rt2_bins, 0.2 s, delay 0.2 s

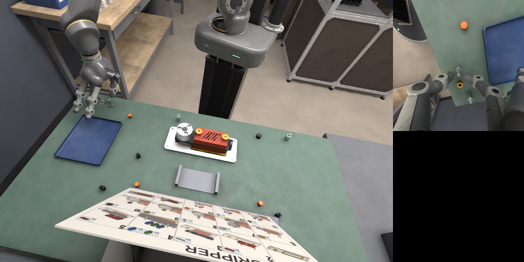R 451 -328 58, -1 0 -100, 100 -2 -1, 21, tips 0 -23 176, 30 125 157, 0 21 178, -30 124 157. Base. Camera 817 231 641, -56 -22 -80, -47 88 9

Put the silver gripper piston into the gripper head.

0 128 128 126 128 128 128 219 128 128 128 128 128 128 128 128 128 128 128 128 128 128 128
